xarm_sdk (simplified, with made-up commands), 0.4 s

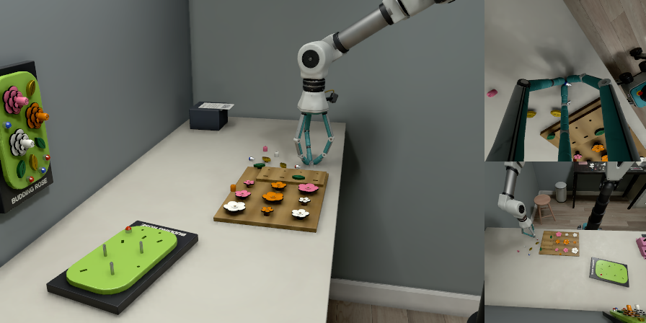R 396 -617 791, 0 0 -100, -39 92 0, 8, tips 0 -8 197, 11 4 198, -11 4 198. Base. Camera 243 655 1260, 25 -90 -35, -96 -27 -1
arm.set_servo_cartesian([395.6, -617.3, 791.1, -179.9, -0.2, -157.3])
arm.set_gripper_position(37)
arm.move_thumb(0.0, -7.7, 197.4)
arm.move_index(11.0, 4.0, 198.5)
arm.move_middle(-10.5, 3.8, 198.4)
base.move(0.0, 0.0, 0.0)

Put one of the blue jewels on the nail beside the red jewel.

arm.set_servo_cartesian([397.2, -614.6, 800.3, -180.0, 0.3, -157.3])
arm.set_gripper_position(0)
arm.move_thumb(0.0, -5.4, 197.1)
arm.move_index(4.0, 2.1, 196.2)
arm.move_middle(-3.6, 2.1, 196.1)
base.move(0.0, -0.1, 0.0)
